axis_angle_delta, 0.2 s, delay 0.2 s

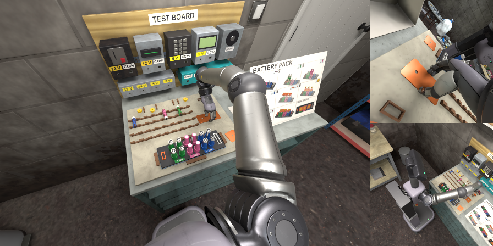R 475 -335 868, 0 0 -100, -99 14 0, 39, tips 12 13 104, 20 64 105, 5 66 105, -8 34 49. Base. Head -25 52. Camera 119 -33 1385, 56 -26 -79, -42 -91 0

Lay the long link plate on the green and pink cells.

position: 0.0 -0.1 1.5; rotation: -0.27 -0.16 0.95 0.1; gripper: 2.5; thumb: 0.1 1.8 -0.3; index: -0.1 -0.7 -0.1; middle: 0.0 -0.8 -0.2; ring: 0.0 0.1 -0.2
